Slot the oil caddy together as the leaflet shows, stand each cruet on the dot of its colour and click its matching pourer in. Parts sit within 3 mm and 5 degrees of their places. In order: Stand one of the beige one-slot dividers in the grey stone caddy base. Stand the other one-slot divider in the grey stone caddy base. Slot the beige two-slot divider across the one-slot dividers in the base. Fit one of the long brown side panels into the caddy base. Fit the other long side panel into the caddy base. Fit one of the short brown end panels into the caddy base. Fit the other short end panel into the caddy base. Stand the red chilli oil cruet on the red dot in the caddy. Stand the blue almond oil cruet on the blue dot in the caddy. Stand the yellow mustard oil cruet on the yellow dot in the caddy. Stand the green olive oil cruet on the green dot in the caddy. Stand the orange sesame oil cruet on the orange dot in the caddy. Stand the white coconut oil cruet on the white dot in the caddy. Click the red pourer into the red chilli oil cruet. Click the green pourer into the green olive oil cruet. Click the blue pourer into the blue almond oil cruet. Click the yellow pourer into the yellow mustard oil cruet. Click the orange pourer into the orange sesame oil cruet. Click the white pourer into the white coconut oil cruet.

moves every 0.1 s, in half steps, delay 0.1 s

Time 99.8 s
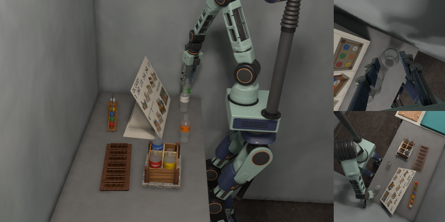C531 R540741742489598517582499557050e571605679

hold
R500500500500500500460
R500500500500500500460
R500500500500500500460
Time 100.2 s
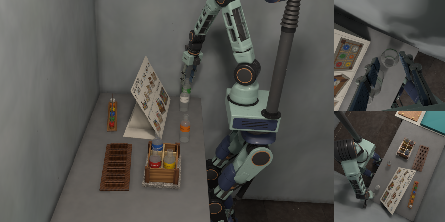C531 R540741742489598517582499557046e571605679

R500500500500500500460
hold
hold
hold
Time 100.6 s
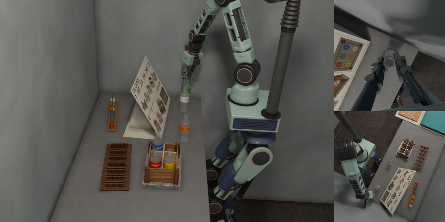C531 R540741742489598517582499557023e571605679

hold
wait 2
R500484500
R497468497
R474454478
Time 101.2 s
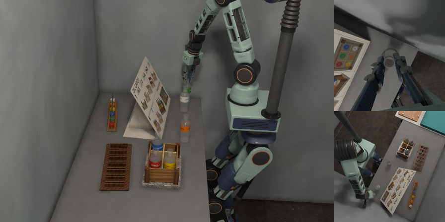C531 R540740742489598517582499557023e572605678

R448448458500498500500
R432454445
R427462436500498500500
R434472426498498499500
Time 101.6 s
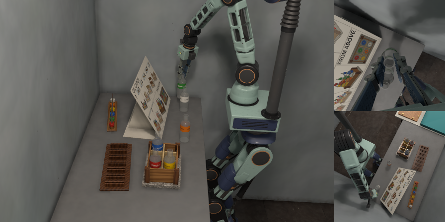C531 R530729735489598517582499558023e576602670

R446482416498496499500
R469502409
R493520404499498502500
R508534404499498502500
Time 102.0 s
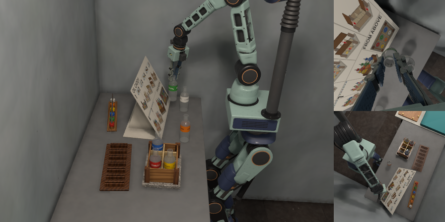C531 R518726717489598517580498559023e579601664

R513538403
R510534400498498499500
R504526398498498499500
R497518394498498499500
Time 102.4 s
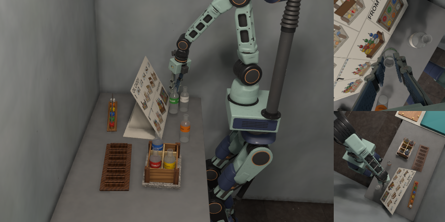C531 R520734695488598517580499561023e582600660

R493508395498498499500
R490500396498496499500
R488492395
R485484396497498501500
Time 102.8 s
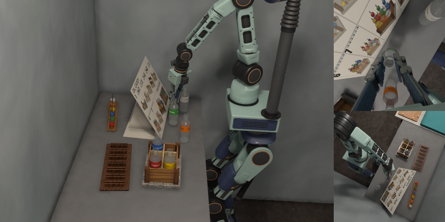C531 R518736672488598517578499562023e583600655

R487478397
R489470398498498499500
R490464400
R494460402498498499500
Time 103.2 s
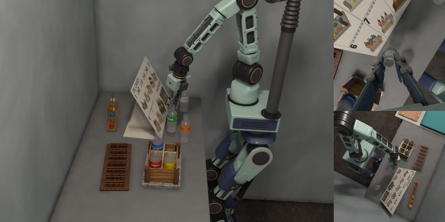C531 R515731649488598516577499563023e584600651

R498456403
R499454404499496502500
R500452407
R500452407498498499500e504504476
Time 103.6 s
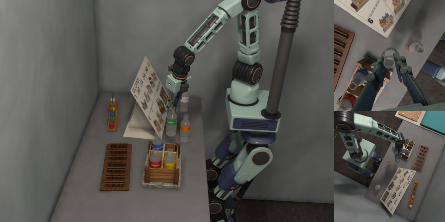C531 R515722627487598516576499565023e586600648

R500452407499498497500
R497454405
R490458405500498500500
R478468404499496502500
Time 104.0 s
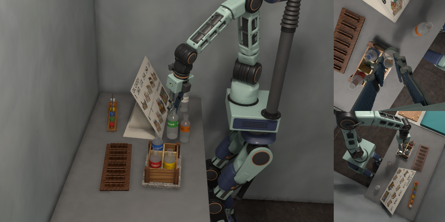C531 R514711606488598516575499566023e586601642

R463480408
R444496422498498499500
R434514441498496499500
R442530469
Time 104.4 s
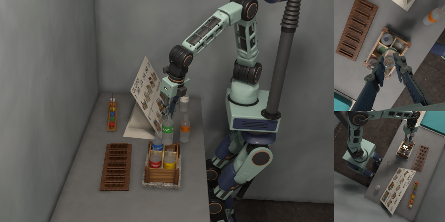C531 R507706587487598516574499567023e578607629

R459538489
R478530500
R493518501
R500508500
